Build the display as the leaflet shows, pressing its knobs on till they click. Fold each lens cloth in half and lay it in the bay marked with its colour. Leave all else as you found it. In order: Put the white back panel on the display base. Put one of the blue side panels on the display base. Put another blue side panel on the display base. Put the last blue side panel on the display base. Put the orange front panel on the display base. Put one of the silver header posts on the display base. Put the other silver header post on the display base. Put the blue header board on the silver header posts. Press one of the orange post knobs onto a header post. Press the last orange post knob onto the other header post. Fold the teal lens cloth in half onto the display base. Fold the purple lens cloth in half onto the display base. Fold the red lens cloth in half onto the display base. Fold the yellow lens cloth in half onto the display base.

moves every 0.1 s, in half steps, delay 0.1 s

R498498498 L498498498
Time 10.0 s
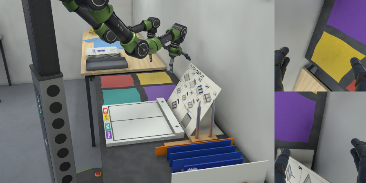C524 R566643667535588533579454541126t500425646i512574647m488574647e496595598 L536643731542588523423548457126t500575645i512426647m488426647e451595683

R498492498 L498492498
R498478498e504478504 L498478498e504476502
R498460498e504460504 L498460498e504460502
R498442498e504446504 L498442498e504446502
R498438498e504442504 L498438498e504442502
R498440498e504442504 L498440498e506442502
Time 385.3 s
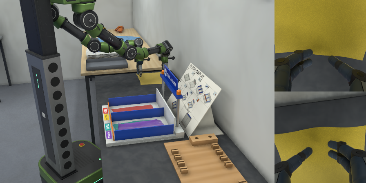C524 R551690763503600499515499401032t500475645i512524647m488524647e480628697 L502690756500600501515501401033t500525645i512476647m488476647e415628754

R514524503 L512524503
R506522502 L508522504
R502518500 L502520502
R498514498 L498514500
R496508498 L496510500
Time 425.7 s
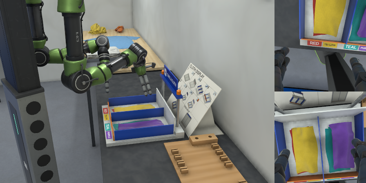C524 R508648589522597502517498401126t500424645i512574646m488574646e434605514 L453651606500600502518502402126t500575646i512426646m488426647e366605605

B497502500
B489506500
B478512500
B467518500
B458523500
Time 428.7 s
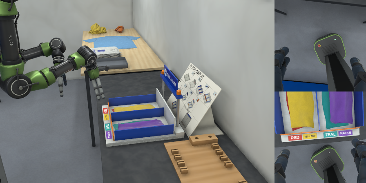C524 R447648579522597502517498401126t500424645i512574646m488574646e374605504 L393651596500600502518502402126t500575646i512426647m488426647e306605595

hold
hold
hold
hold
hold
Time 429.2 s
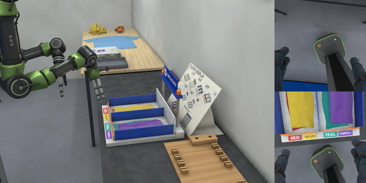C524 R448648579522597502517498401126t500424645i512574646m488574646e374605504 L393651596500600502518502402126t500575646i512426647m488426647e306605595

hold
hold
hold
hold
hold
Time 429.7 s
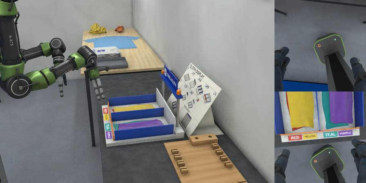C524 R448648579522597502517498401126t500424645i512574646m488574646e374605504 L393651596500600502518502402126t500575646i512426647m488426647e306605595

done
